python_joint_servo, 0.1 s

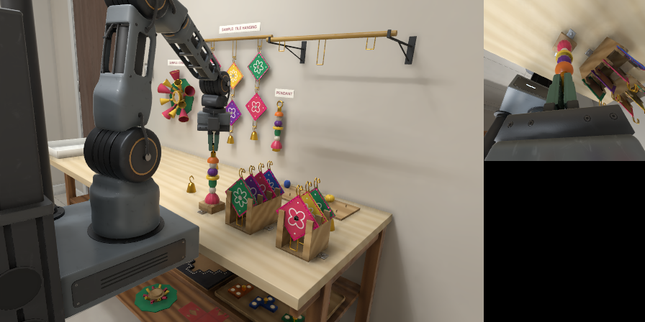R joints -16 2 123 0 54 150, 391 97 208, 1 0 -100, 72 -69 0, 5. Torso joints 448. Base. Camera -228 -604 410, 71 66 -25, 69 -72 5
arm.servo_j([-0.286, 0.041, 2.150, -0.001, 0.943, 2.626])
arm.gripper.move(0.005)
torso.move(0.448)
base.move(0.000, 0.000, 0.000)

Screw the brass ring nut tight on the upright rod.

arm.servo_j([-0.286, 0.044, 2.147, 0.008, 0.945, 2.768])
arm.gripper.move(0.000)
